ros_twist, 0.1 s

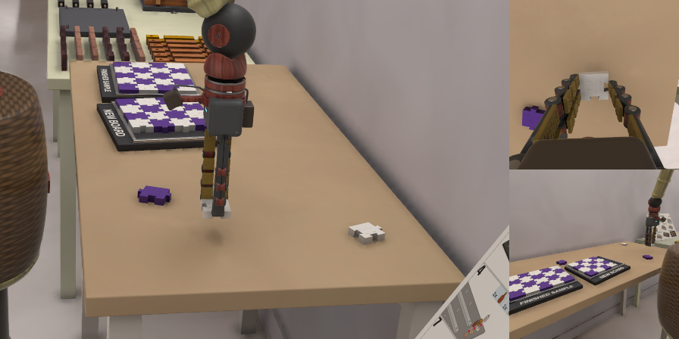R 440 -332 73, 0 0 -100, -16 -99 0, 44. Base. Camera 59 -1533 659, 32 86 -39, 95 -31 9

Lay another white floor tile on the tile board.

twist: {linear: {x: 0.070, y: 0.273, z: 0.019}, angular: {x: -0.03, y: 0.00, z: -0.87}}
gripper: {position: 0.040}
cmd_vel: {linear: {x: 0.000, y: 0.000}, angular: {z: 0.00}}
